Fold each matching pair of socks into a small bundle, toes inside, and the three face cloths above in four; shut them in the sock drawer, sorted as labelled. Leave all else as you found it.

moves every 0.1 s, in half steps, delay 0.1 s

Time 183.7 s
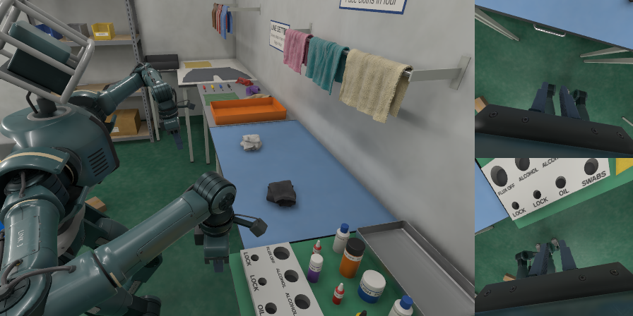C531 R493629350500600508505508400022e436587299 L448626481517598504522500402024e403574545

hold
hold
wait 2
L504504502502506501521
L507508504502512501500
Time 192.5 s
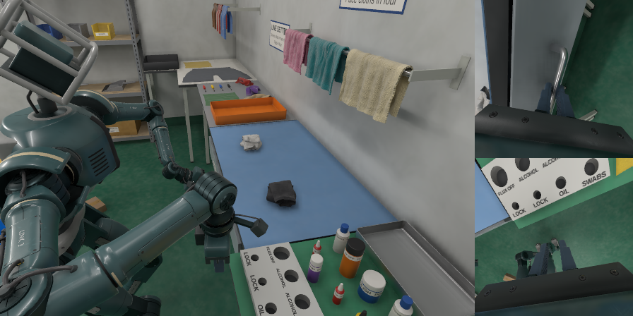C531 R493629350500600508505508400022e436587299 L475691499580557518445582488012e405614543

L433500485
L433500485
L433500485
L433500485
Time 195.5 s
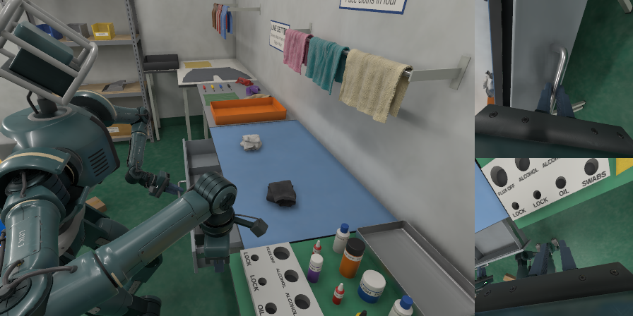C531 R493629350500600508505508400022e436587299 L440691492581556518446583488012e387623546

L466500491
L466500491
L466500491
L466500491
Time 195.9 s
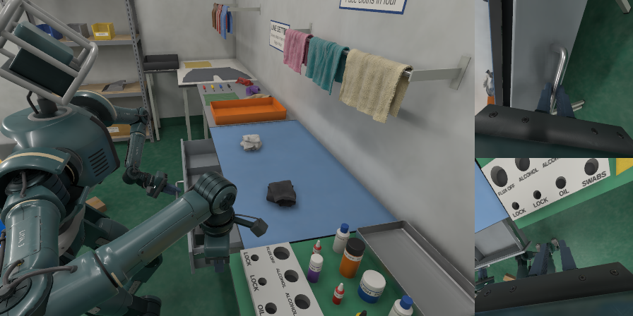C531 R493629350500600508505508400022e436587299 L437691491581556518446583488012e386623546

L468500492
L468500492
L466500491
L466500491
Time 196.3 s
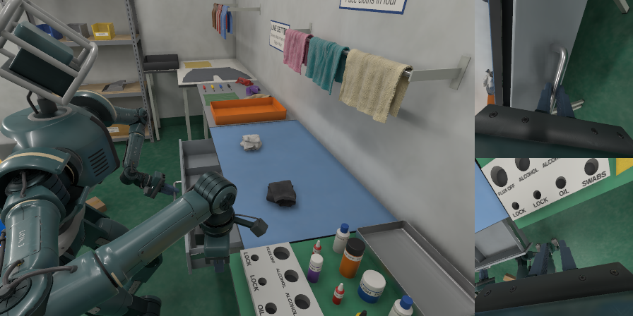C531 R493629350500600508505508400022e436587299 L435691491581556518446583488012e386624546

L466500491
L466500491
L466500491
L466500491
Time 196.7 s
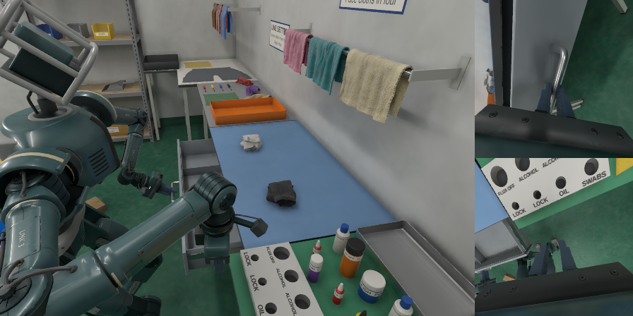C531 R493629350500600508505508400022e436587299 L432691490581556518446583488012e385624546

L466500491
L466500491
L466500491e482504500
L468500492e479504501
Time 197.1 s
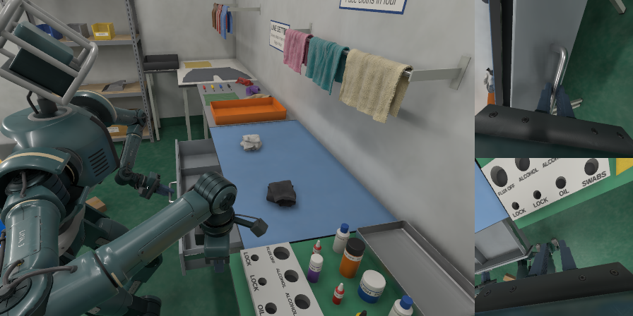C531 R493629350500600508505508400022e436587299 L430691490581556518446583488012e384625546

L468500492e482506500
L466500491e484506501
L466500491
L466500491
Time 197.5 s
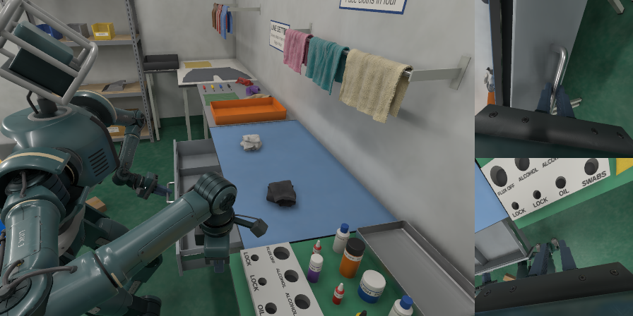C531 R493629350500600508505508400022e436587299 L427691489581556518446583488012e381626546

L468500492
L468500492
L468500492
L466500491
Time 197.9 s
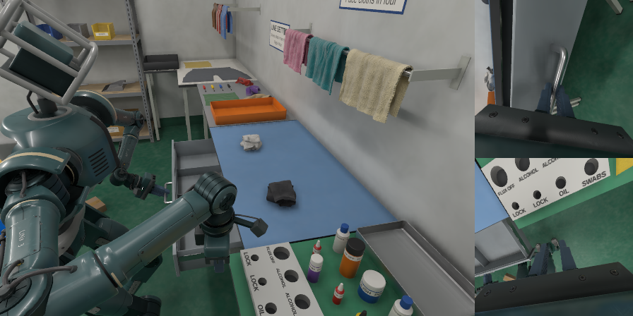C531 R493629350500600508505508400022e436587299 L425691489581556518446583488012e380627546

L466500491
L466500491
L466500491
L466500491e480504499
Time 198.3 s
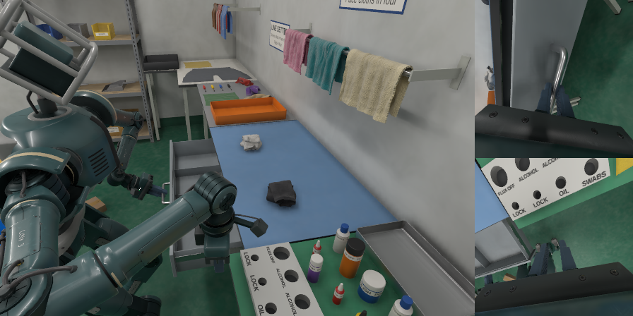C531 R493629350500600508505508400022e436587299 L423691488581556518446583488012e379627546

L466500491e478504500
L468500492e480504499
L468500492e482504500
hold
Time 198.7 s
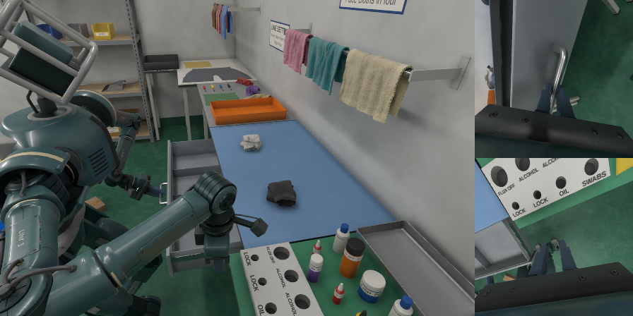C531 R493629350500600508505508400022e436587299 L420691487581556518446583488012e377628545

hold
hold
L498500499500500500500
hold
hold
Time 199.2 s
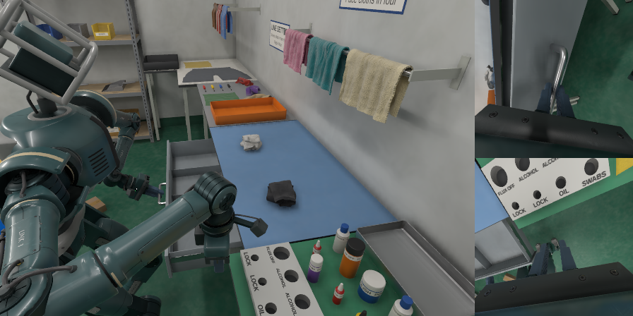C531 R493629350500600508505508400022e436587299 L419691487581556518446583488012e376628545

hold
L498500499500500500524
hold
hold
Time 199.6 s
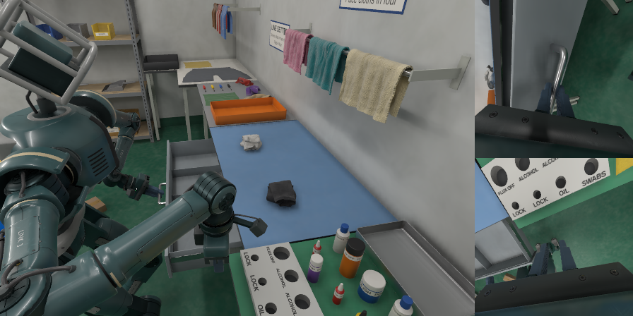C531 R492629350500600508505508400022e436587299 L419691487581556518446583488014e375628545

hold
hold
hold
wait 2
L481494497499500502500
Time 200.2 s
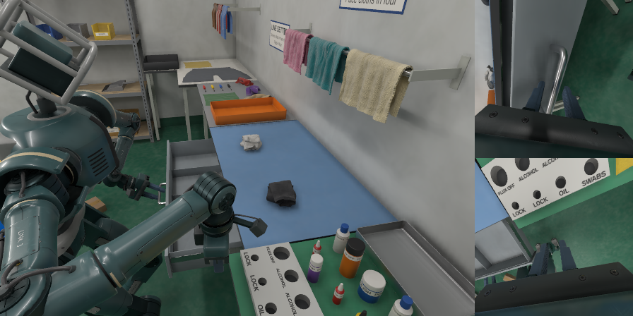C531 R493629350500600508505508400022e436587299 L419691487581556518446583488036e375628545

L465486493499500506500
L461480493
L467478494
L473482495499500502500e475494505
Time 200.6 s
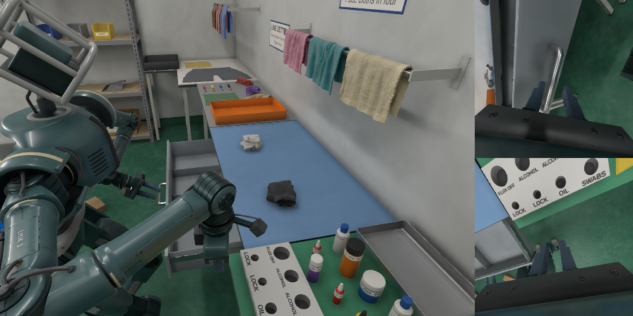C531 R492629350500600508505508400022e436587299 L414688486579558518443581487036e373628546

L480484496e476494503
L488490498e485496503
hold
hold
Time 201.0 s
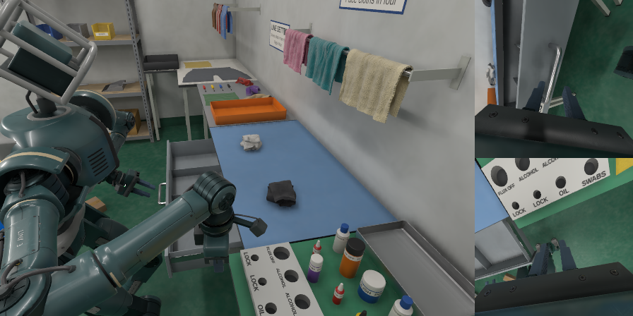C531 R492629350500600508505508400022e436587299 L409685485579559517443581487036e369627546

hold
R500496500 L500496500
R500482500e500482500 L500484500e500482500
R500466500e500464500 L500466500e500462500
R500452500e500450500 L500452500e500450500
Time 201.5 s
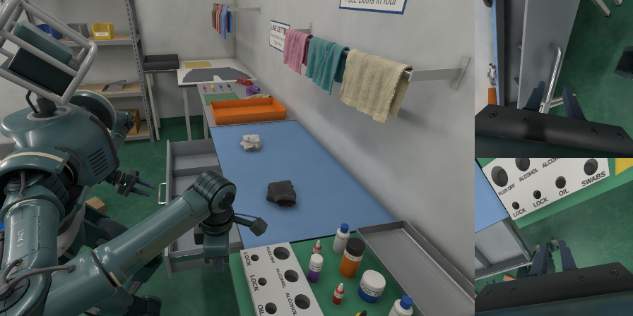C531 R493627350500600508505508400022e436586299 L409684485579559517443581487036e369626546

R500446500e500450500 L500446500e499448502
R500444500e502450501 L500444500e498448504
R500450500e500452500 L500450500e499452502
R500464500e498456499 L500462500e503458499
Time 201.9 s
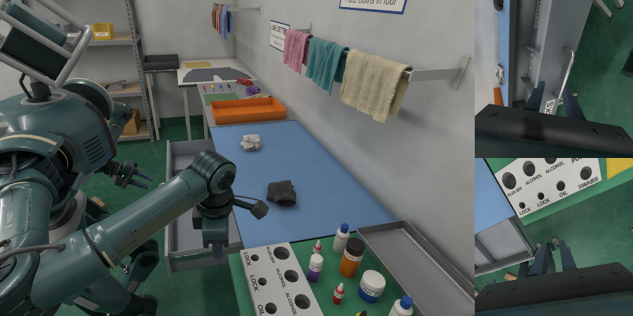C531 R493616350500600508505508400022e436576299 L409673485579559517443581487036e368615547

R500480500e498472499 L500480500e503474499
hold
hold
hold
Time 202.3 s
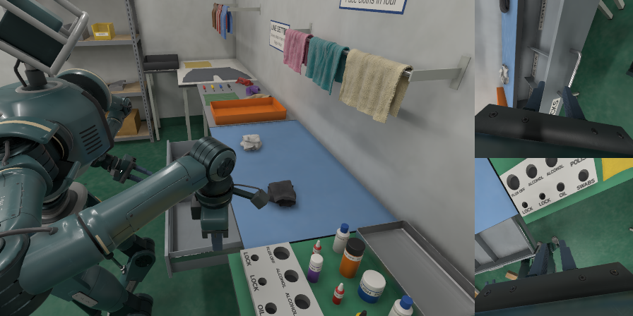C531 R492611350500600508505508400022e436569299 L409668485579559517443581487036e369609546

hold
R500500500500502500540 L502492501502502496540
R502502501500504500540 L502486501502502492540
R503504504500506500540 L505480503502500488540
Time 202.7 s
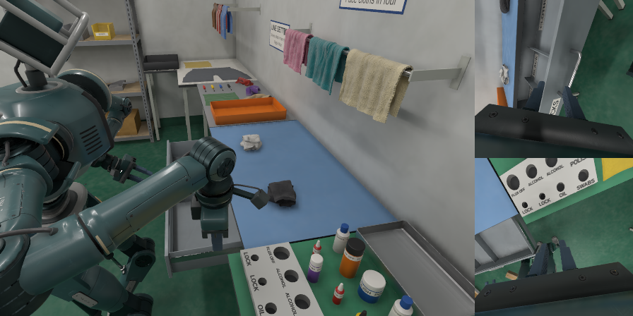C531 R493611350500600508504508400024e436570299 L409667485580558517443581487041e369609546

R503506504500508500540 L510476503504500484540
R504506505500510500540 L515474506506500480540
R506508505500512500540 L519474508507500479540e485502499
R509510509500514500540 L525476509504500480533
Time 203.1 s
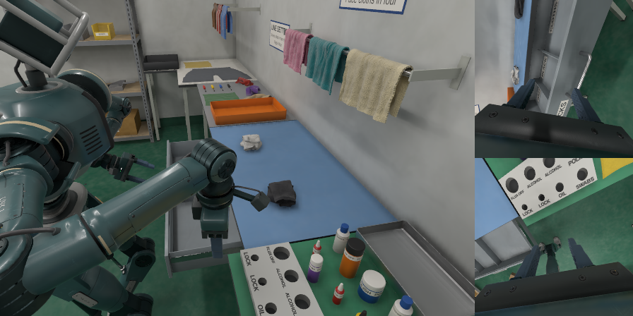C531 R493612351501600508499508400060e436570299 L411662486585549518453587490077e368609546

R510512512500516500540 L533482510505500482500
R513516518499518502532 L552486516
R518520525499522502500 L569490523500500500500
R522522532497524501500 L586492529497500505500
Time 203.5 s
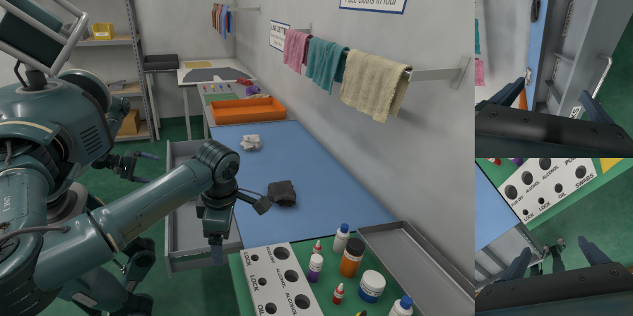C531 R495615353501600508487508401096e439570301 L418659488591537520463593493110e367608547

R523524534497524501500 L598494533498500508500
R525526538497524501500 L603494531498500508500e532468512
R527528539498524499500 L602492529498500508500
R527526539498526499500 L595490525497500514500
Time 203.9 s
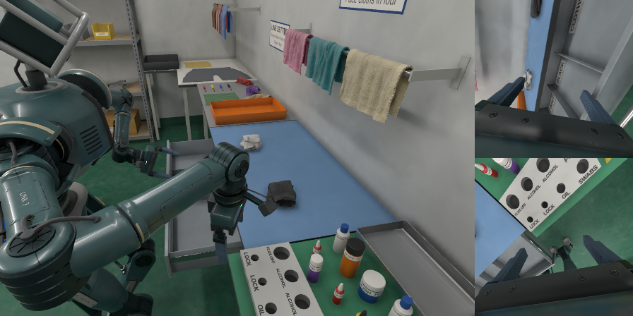C531 R500620360501600506470506405110e445570306 L438657495589542519459591492110e372602550

R528526537497528501500 L588488521495500522500
R530526538497530501500 L585484520494500529500
R531528539497532501500 L583482514492500532500
R531528539497532501500 L580480510491500534500e556470500
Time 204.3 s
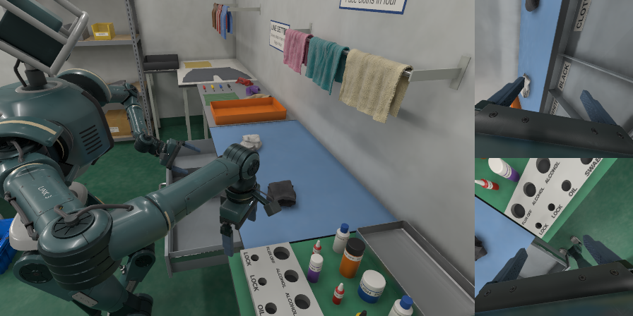C531 R506625369502600504452504413110e453571313 L457655500582554518447584489110e379597551

R531528539497532501500 L579480510491500534500
R531528539498530499500 L574480509491500534500
R531526539498530499500 L569484507491500534500
R530526538499530502500 L563488506493500535500
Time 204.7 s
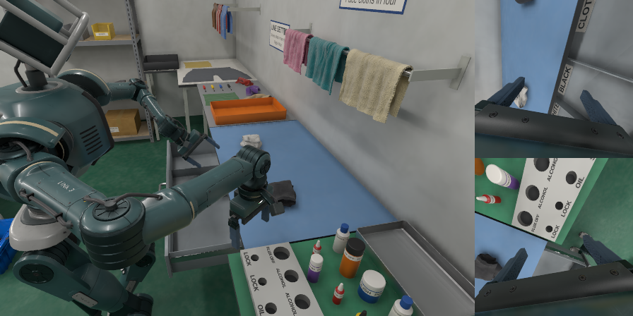C531 R513631377502600502433502426110e460573322 L474651502567573515429568485110e391591550

R528526537499530502500e526504545 L558492506493500535500
R528524537500528500500 L556494505491500534500
R526522536500526500500 L553494503491500534500
R526524536500526500500 L552494500491500534500
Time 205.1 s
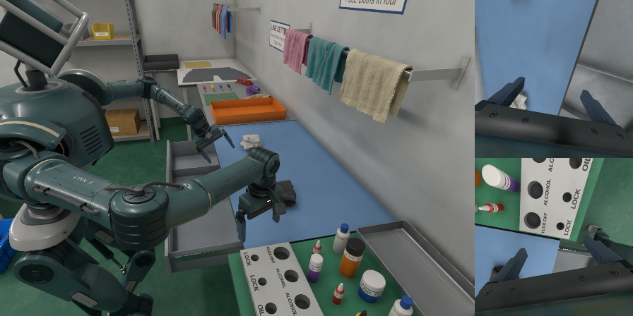C531 R519636385501600501418501442110e466575332 L487648504547588511414548482110e405587546

R525524534500526500500 L549494501493500535500
R524522533498526499500 L545496501493500530500
R521520529498524499500 L538496500494500529500
R517518527500520500500 L532498499494500524500
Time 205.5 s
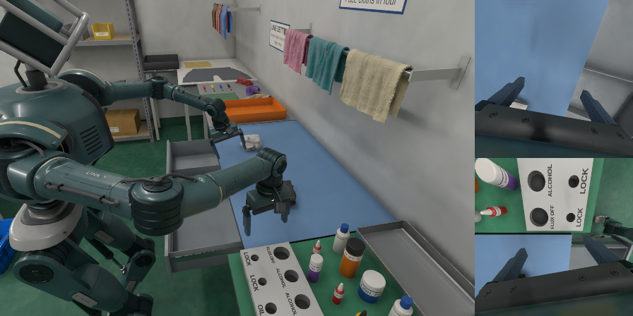C531 R525642393500600500408500461110e470578344 L499647504522597505405523480110e422585535

R517516524500518500500 L530498500495500522500
R514514521500516500500 L524500501496498520500
R513510518500514500500 L519500499498500517500
R510508515500512500500 L514500498498500512500
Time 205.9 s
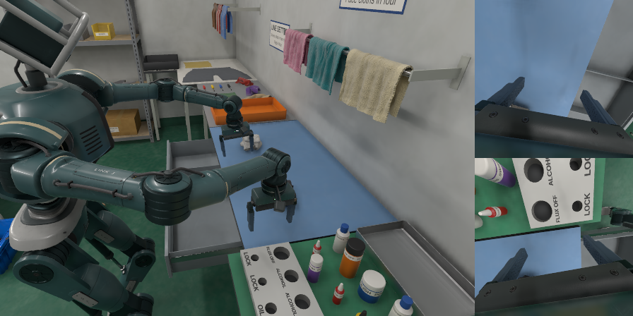C531 R528645397500600500404500472110e471580349 L504647504508600502402508479110e429585527

R508506511500510500500 L512498499497500510500
R503506506 L506498501499500506500
L503500499
R500500500
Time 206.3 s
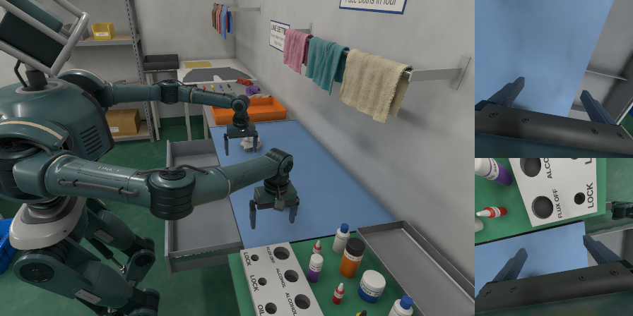C531 R530646399500600500402500479110e472581353 L506647504500600500402500480110e434585521

hold
hold
B502505500
B506513500
B510522500
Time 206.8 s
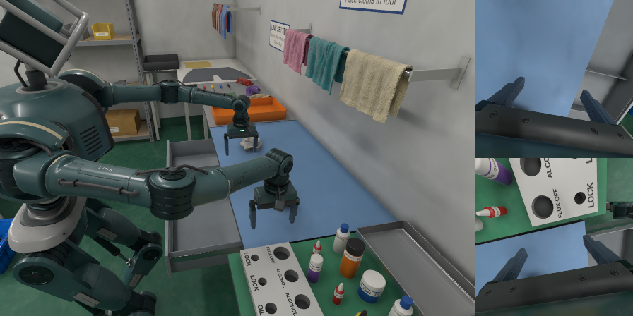C531 R530646400500600500402500478110e472581354 L506647504500600501402500480110e434585522

B513526499
B513526499
B510521500
B505512500
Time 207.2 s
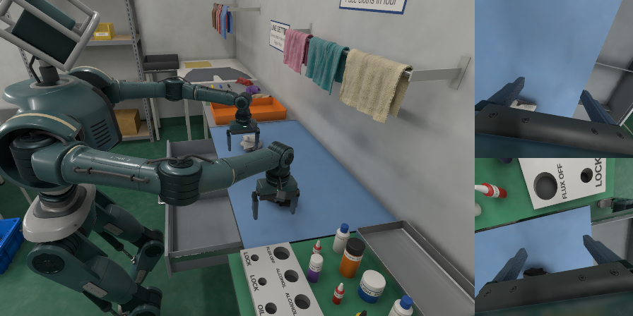C531 R532646410500600500402500479110e474581364 L509647515500600500402500480110e437585532

hold
B500500500
B501501500
B502503500
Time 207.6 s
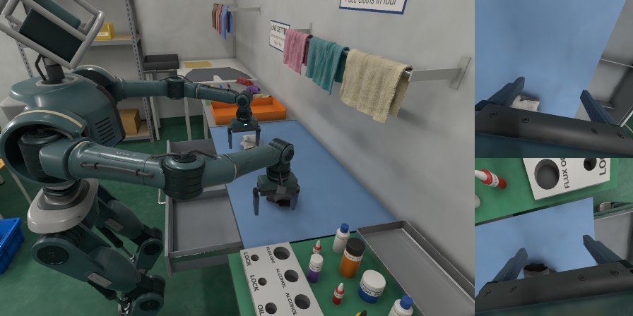C531 R533646413500600500402500479110e475581367 L510647518500600500402500480110e437585535

B502504500
B502505500
B502506500
B503506500
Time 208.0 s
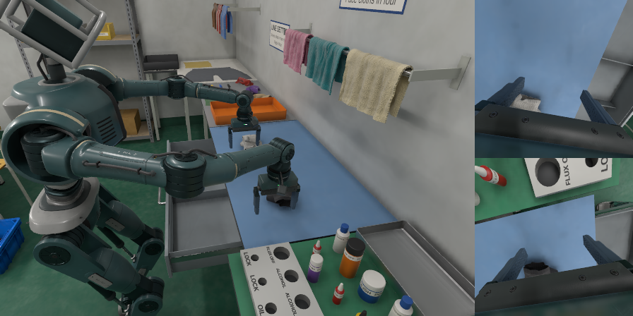C531 R533646415500600500402500479110e476581369 L510647519500600500402500480110e438585537

B504507500
B504508500
B504509500
B504509500
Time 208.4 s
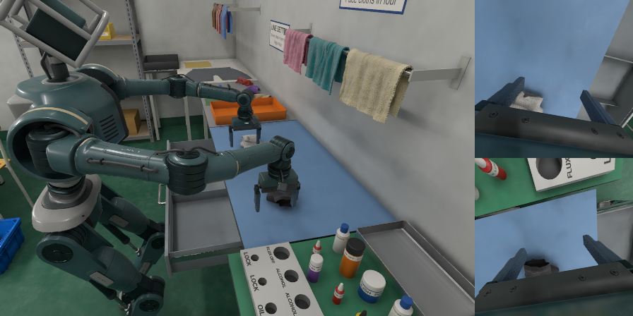C531 R534646418500600500402500479110e476581372 L511647522500600501402500480110e438585540

B504509500
B504509499
B505510499
B505510500
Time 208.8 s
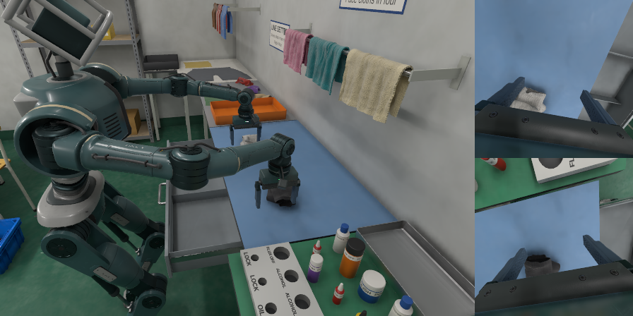C531 R535646422500600500402500479110e477581376 L512647526500600500402500480110e439585544

B505510500
B505510500
B505510500
B504510500
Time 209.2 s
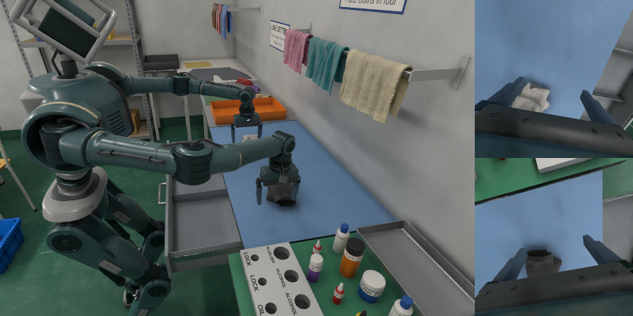C531 R536646427500600500402500479110e478581382 L513647531500600500402500480110e441585550

B504510500
B504509500
B504508500
B504507500
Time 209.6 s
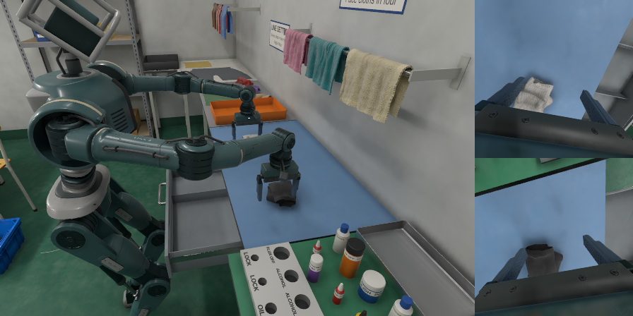C531 R537646431500600500402500479110e479581385 L514647535500600500402500480110e441585553

B504507500
B503507500
B502506500
B502505500
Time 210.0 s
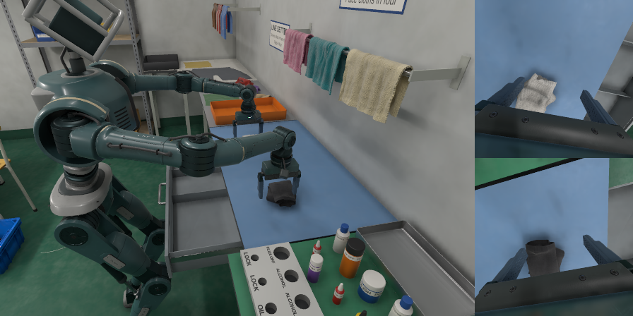C531 R538646434500600500402500479110e480581388 L515647539500600500402500480110e442585556

B502504500
hold
B501502500
hold
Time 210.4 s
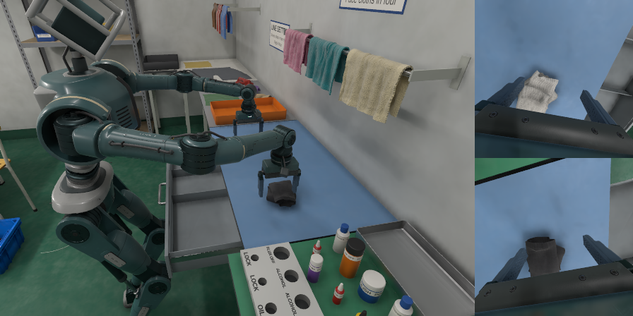C531 R538646436500600500402500479110e480581390 L515647541500600500402500480110e442585558

hold
hold
hold
B501501499
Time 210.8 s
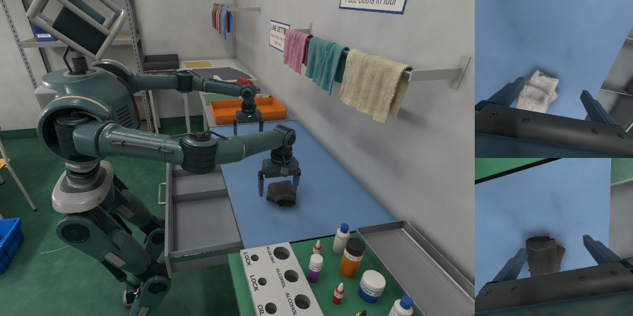C531 R538646437500600500402500479110e480581390 L515647541500600500402500480110e443585558

hold
B501502500
B501502501
B501503500
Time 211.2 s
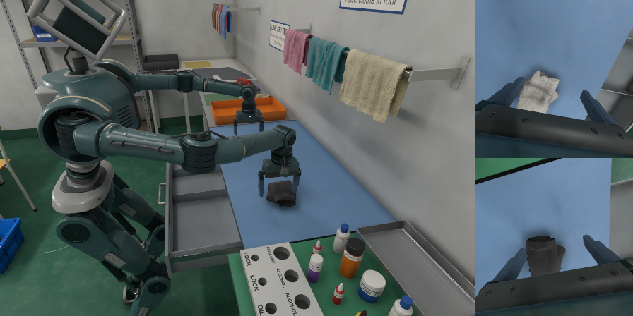C531 R538646437500600500402500479110e480581391 L516647541500600500402500480110e443585559

B501503500
B501503500
B502503500
B502504500
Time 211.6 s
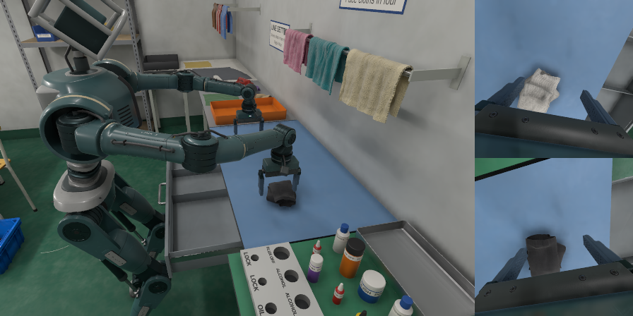C531 R538646438500600500402500479110e481581392 L516647542500600500402500480110e443585560

B502504500
B502504500
B502504500
B502504500
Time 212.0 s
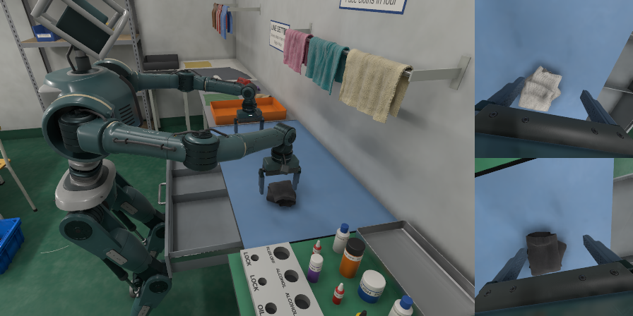C531 R539646440500600500402500479110e481581394 L516647544500600500402500480110e444585562

B502505500
B502505500
B498496500
B495489500
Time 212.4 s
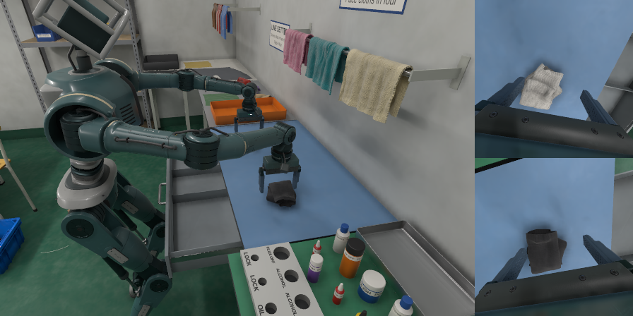C531 R539646442500600500402500479110e481581396 L516646546500600501402500480110e444585564

B495488500
hold
hold
hold
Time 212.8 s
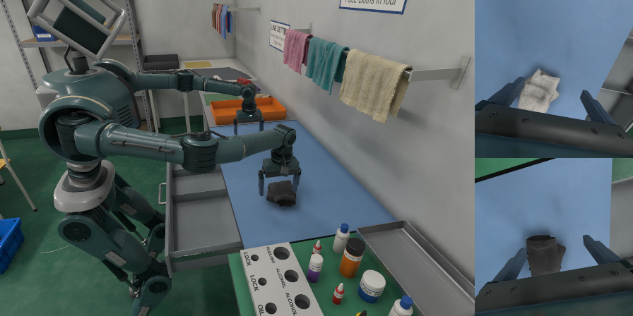C531 R538646437500600500402500479110e481581392 L516646542500600501402500480110e443585560

hold
hold
hold
hold
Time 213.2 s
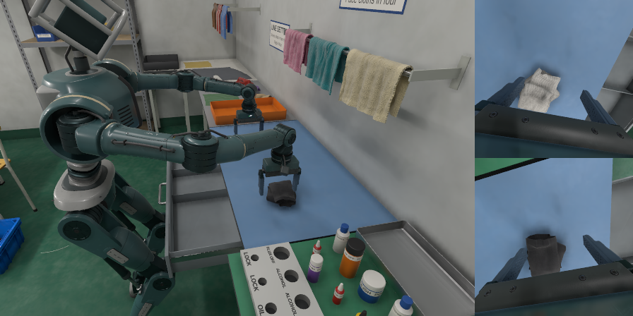C531 R538646438500600500402500479110e481581392 L516647542500600500402500480110e443585560

hold
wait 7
B499499500
B498496500
B498495500
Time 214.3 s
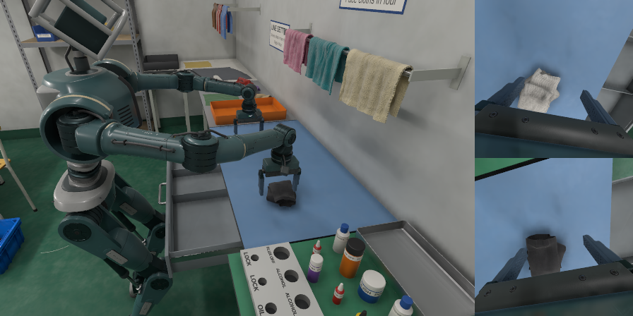C531 R538646438500600500402500479110e481581392 L516647542500600500402500480110e443585560

B498495500
B500501500 E498499
E483497
E459494
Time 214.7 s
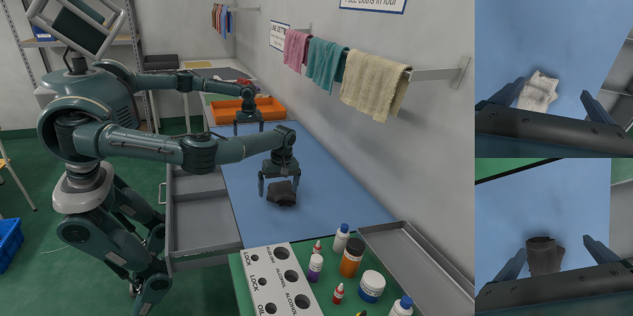C531 R538646437500600500402500479110e480581390 L515647541500600501402500480110e443585559

E441492
E441492
hold
hold
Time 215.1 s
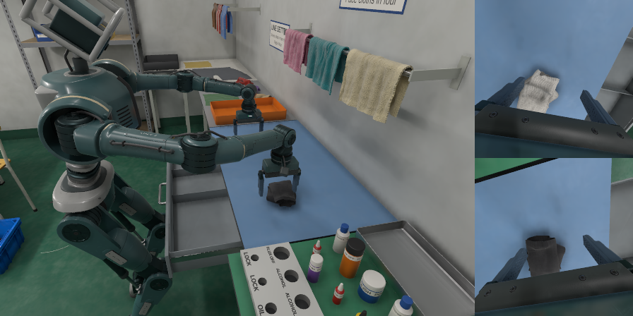C531 R538646437500600500402500479110e480581391 L515647541500600500402500480110e443585559

hold
hold
hold
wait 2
R504500509506506501500 L502500509506506501500
